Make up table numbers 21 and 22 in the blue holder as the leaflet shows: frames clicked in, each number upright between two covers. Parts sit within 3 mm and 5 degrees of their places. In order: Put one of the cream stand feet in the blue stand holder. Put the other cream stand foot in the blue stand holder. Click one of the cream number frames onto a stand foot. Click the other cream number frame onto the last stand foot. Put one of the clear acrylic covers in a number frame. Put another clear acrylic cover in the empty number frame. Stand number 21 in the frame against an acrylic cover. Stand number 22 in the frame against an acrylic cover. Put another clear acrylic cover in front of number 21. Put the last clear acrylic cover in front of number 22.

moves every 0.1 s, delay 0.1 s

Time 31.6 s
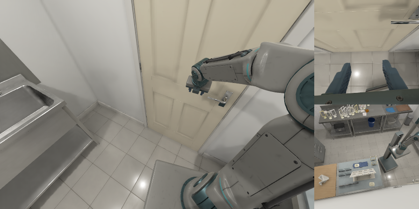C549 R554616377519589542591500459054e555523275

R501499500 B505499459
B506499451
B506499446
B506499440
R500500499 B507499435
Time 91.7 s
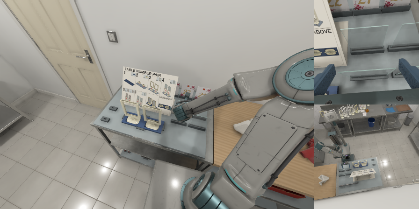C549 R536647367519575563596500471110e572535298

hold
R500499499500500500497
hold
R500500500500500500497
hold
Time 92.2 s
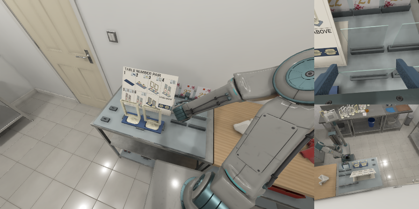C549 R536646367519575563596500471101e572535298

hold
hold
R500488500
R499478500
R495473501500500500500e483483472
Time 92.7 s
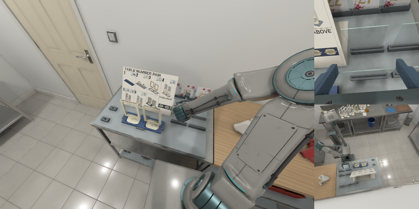C549 R536645367519575563596500471100e571534296

R488478504e486490483
R476481512e488497500
R463482517e489503515
R453480519e489506523
R449478519499500500500e487508524
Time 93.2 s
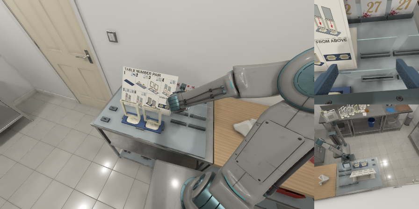C549 R527634371519575563596500471100e564530291

R449473516e485506520
R450469512e484505516
R452465508e483503512
R453463506
R454461505499500501500
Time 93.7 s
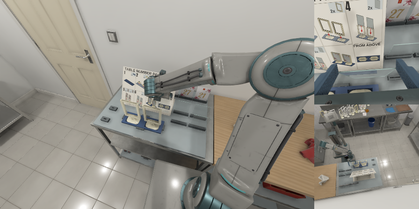C549 R502620378519576562596500471100e557532301

R455460504
R456459504
R456460504
R453464502e472510518
R450470500500499500500
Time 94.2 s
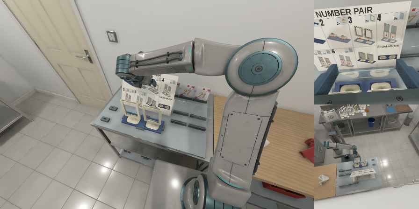C549 R480600380519577561596500471100e546534306

R450479495
R454486491500500500500
R464494489
R476500492
R489502497
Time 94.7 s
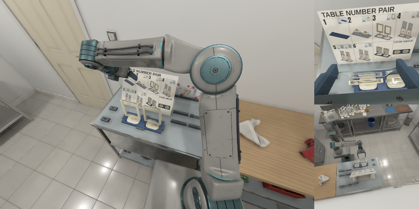C549 R457590377519578560596500471100e530540313

hold
hold
hold
hold
R501505500
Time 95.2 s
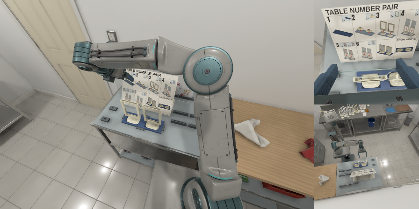C549 R454591376519577560596500471100e527541313

R502509500
R502512500
R501510500
R500508500
R500507500e501503505
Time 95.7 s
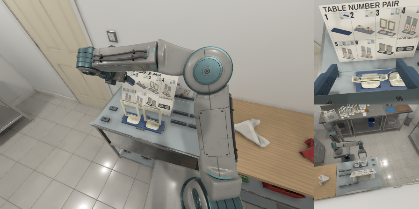C549 R454595376519577560596500471100e527541314

R500506500
R501505500
R500503500
hold
hold
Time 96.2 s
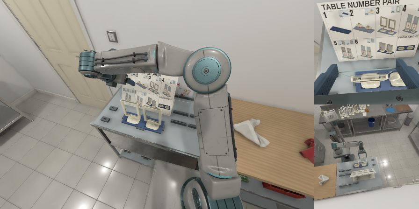C549 R454598376519577560596500471100e528542315

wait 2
R500509499
R500519499
R500531500
R501538500
R500543500e497513514
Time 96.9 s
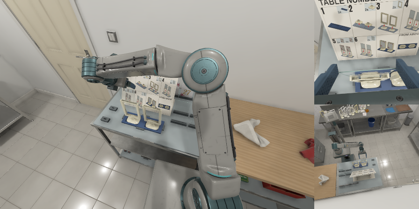C549 R454605376519577560596500471100e527544317

R500545500
R500543500
R501538500
R501529499
R501521500
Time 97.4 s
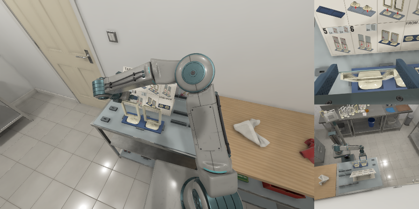C549 R454626376519577561596500471100e525550323

R500511500
R500504500500500500510
hold
hold
hold
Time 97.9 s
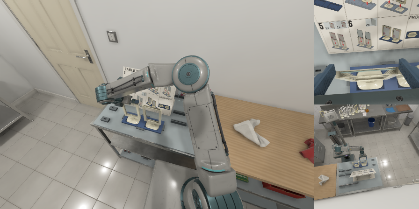C549 R454632376518577561596500471110e523552325

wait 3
R502491500e505498499
R505484500
R518484502
R532492504
R547497506499500500500
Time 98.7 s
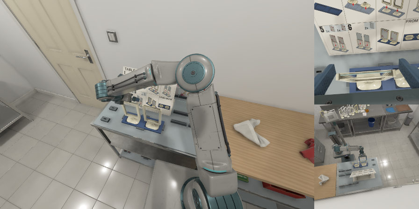C549 R456628376518577561596500471110e527549323

R555500506e541483487
R559502505498500501500e544484485
R559504504497500501500e543486483
R559508502496500501500
R558511499495501501500
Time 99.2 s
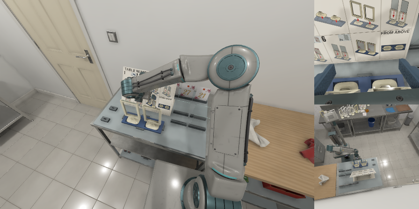C549 R483627379517579559596500471110e546541316

R558512495495501501500e535490477
R558510491495500501500e534489473
R558509486496500501500e532488468
R558507483496500502500e528487464
R556505481495501502500e525488462
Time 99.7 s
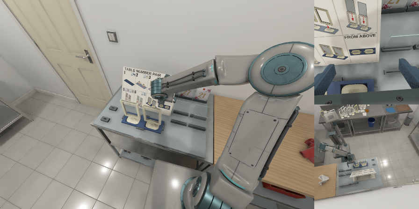C549 R512632376516584553596500471110e564535303

R556504480495501501500e523489460
R556504478495500501500e522492460
R556504477495500501500e523495461
R556503477496501501500e526499462
R555504478496501501500e529503464
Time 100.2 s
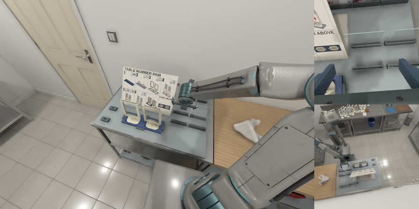C549 R538634367514587547596500471110e576530283

R550505479496500501500
R544505482
R533505486
R522505491
R511503495
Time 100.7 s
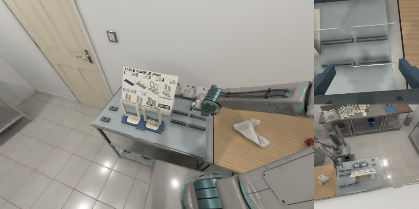C549 R564636357512590542596500471110e588533268

hold
R500500500
hold
hold
R502506503
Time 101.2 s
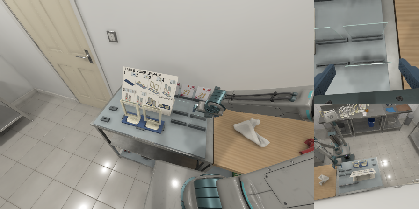C549 R566637356513590542596500471110e589533266

R503513506
R503518507500500501500
R503518506
R502516503
R500513501
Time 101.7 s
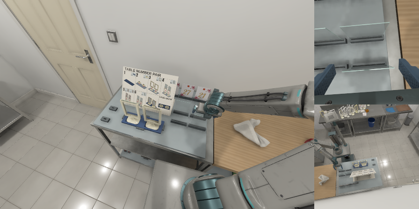C549 R568643358512590542596501471110e590534272

hold
R500502499
hold
R500500500500500500497
hold
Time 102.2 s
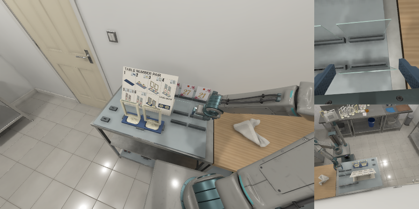C549 R568647358512590542596501471110e591535275

R500500500500500500497
hold
R500500500500500500497
hold
R500500500500500500497
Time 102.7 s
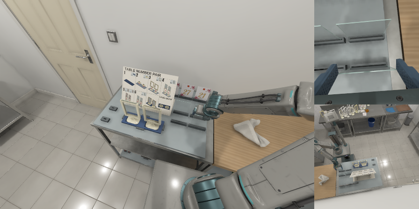C549 R568647358512590542596501471101e591535275

hold
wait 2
R500489500
R499479500
R497474502
R491478506
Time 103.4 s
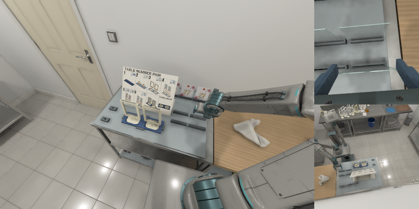C549 R567642358512590542596501471100e589534272

R481482517
R470484525
R460482529
R455479527499500500500e488501530
R453474522e486501526
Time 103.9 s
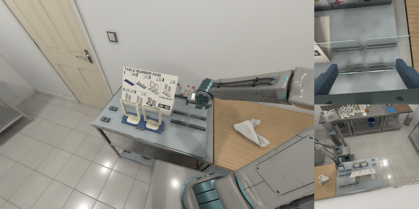C549 R554632368512590541596501471100e585533277

R452471517e484499521
R453468511
R453466506499500501500
R454464504
R455462503
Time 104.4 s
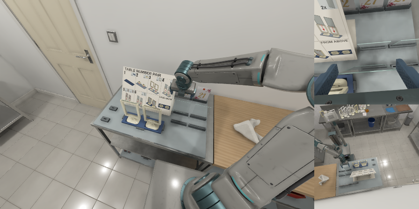C549 R531617374512591540596501470100e577532287

R456461502
R455463499499500500500
R453467493
R452473487
R454479482
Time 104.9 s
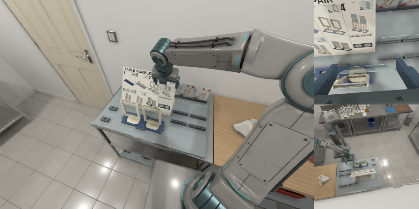C549 R510600374511592538596500470100e565530291

R459485482
R469492485
R479497490
R490500494
R496500498
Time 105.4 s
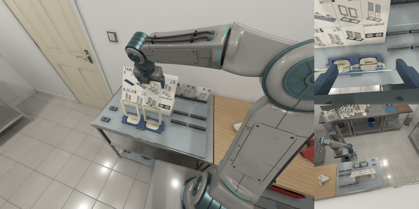C549 R491594366512592538596500470100e555528292

hold
hold
hold
R500503501
R500506501
R500506501
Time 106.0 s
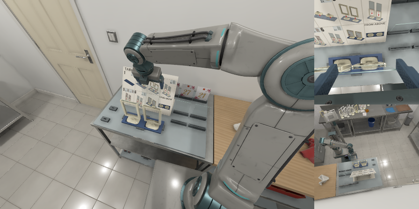C549 R491594366511592539596501470100e555528292

R500504500
R500504499
R500505499
R500506500
R500505500
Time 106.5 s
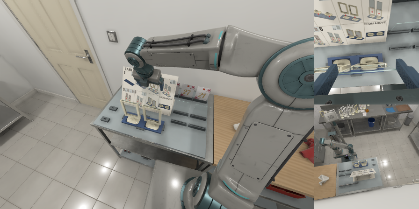C549 R490597366511592539596500471100e555528293

hold
R501501500
Re503502503
hold
R500500500
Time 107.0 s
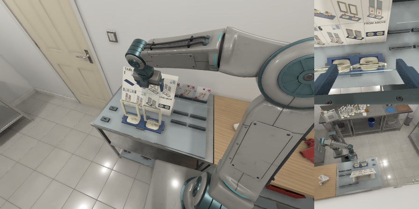C549 R491598366511592539596500470100e555529293

hold
R500505499
R501513500
R501524500500500501500
R501534500
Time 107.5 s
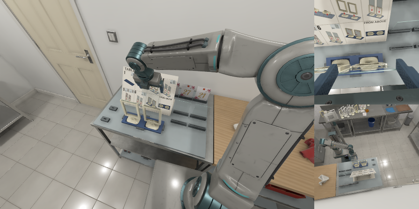C549 R491601366511592539596501471100e555529294

R501541499
R500544499
R500544500
R500541500501500500500
R500534500
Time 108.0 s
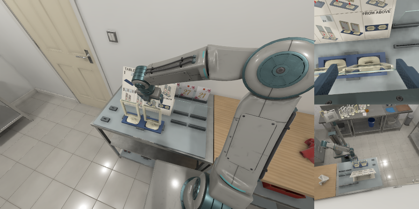C549 R491622366511592539596501470100e554532301

R500524499e499508514
R500514500e501506511
R501507500e501503505
R500502500500500500510e500500501
hold
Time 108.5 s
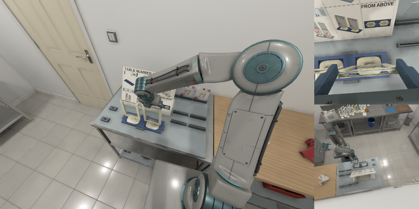C549 R491632366511591539596501471101e553535307

R500499500
hold
hold
hold
R502492501
R505485502
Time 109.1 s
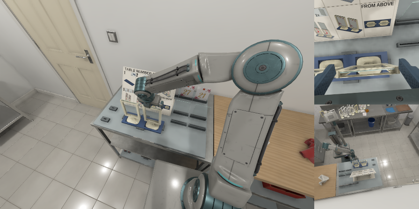C549 R491632366511591539596501471110e553535307

R516485507501500500500
R528493513502500499500
R541499520503500499500
R549501523503500499500
R553501524504500499500
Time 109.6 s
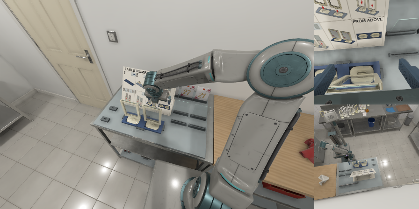C549 R503627372512590542596501471110e558533301

R553502524504500498500e522501492
R552503525504500498500
R551504526504500499500
R552503526504500499500
R551503526504500498500
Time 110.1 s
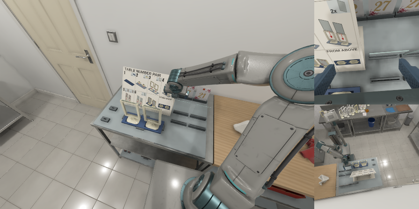C549 R527628383513587547596501471110e569533297

R550504528504500498500
R549505531504500499500e523513506
R548505532504500499500e524516509
R548505533504501498500e523517510
R547505533504501498500e521517511
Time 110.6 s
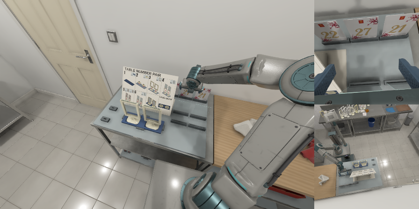C549 R554631400515583553596501471110e580539299

R546505533504500499500e521518511
R547505533505500499500e522520511
R547506532505500498500
R542507529504500498500
R536507525503500499500
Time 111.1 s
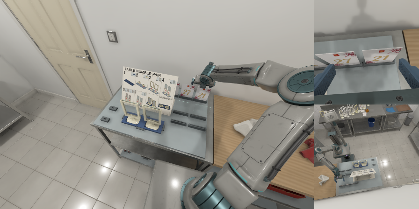C549 R578634416518579559596500470110e591549305

R527506519503500499500
R519506512
R508503506
hold
hold
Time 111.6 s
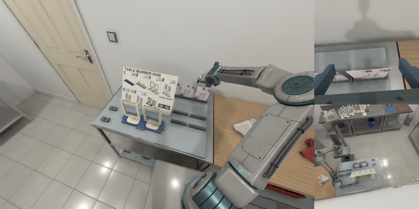C549 R588637423519577561596500471110e596555309

R500500500
hold
R501504501
R501511502
R502517504
R502520504501500500500
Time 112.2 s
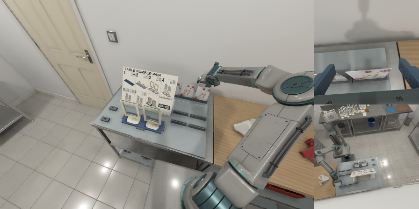C549 R588638424519577561596500470110e596556310

R502519503e504510507
R501515501
R500510500
R500505500
hold
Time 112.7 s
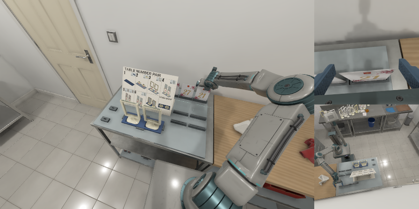C549 R589647425519576562596500470110e597560313

hold
R500500500500500500497
hold
R500499500500500500497
hold
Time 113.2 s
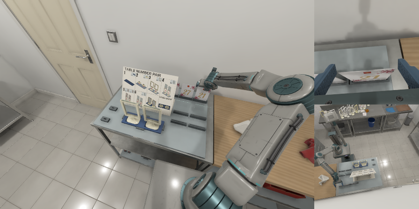C549 R589647425519576562596500470107e597560313

R500499500500500500497
hold
R500500500500500500497
hold
hold
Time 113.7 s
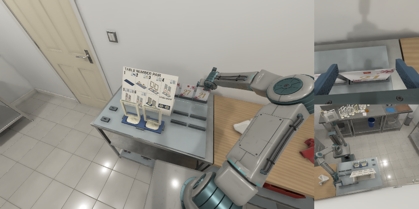C549 R589647425519576562596500470099e597560313

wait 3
R500489500
R500478500
R496465498
R491460496e495484486
R484454492e492479483
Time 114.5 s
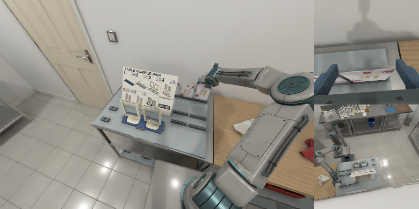C549 R588640425519576562596500470100e596557311

R479451488e489476481
R476449486e485474479
R474450486e484476480
R473451486e483478480
R472451487501500500500e483479481
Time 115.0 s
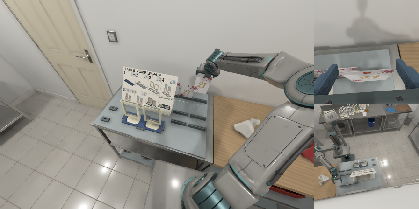C549 R577613418519576562596500470099e590545301

R471451487
R471452488
R468453489
R466455490
R461458491
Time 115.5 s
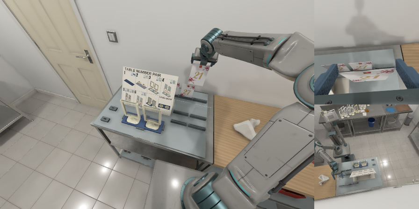C549 R562589412519576563596501470099e580536293

R458463493501500499500
R452472496e479495505
R447482498
R444495496
R444504492
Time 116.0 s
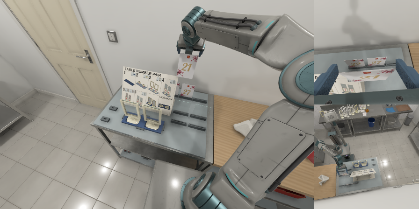C549 R539574409519575563596500470099e569532293

R445510486501500500500
R447512482
R448513480
R448513479e481499506
R448512478e482501508
